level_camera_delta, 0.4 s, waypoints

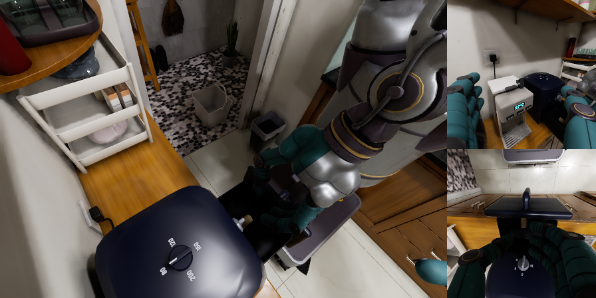R 163 505 208, -28 96 -5, 58 13 -81, 39, tips 0 -35 232, 37 32 235, 0 32 235, -37 32 234. L 325 308 -86, -100 7 -5, -5 0 100, 202, tips 0 120 232, 37 -117 234, 0 -117 234, -37 -117 234. Camera 721, 8 82 57, 100 -10 0

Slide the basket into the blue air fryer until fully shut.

R578482514502501523501t500499501i500499500m500500500r500500500 L499501499500500500500
